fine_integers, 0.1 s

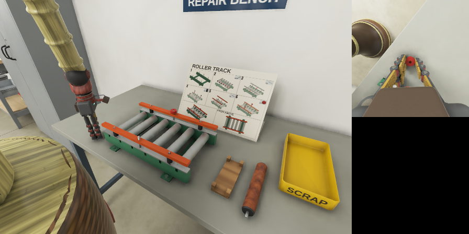R 326 464 25, 0 0 -100, 52 86 0, 28. Camera 174 -271 498, 56 64 -52, 74 -67 -3
32597,46436,2475,8396,30239,52,2778

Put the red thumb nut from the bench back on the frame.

32631,46445,4060,8395,30240,51,2310
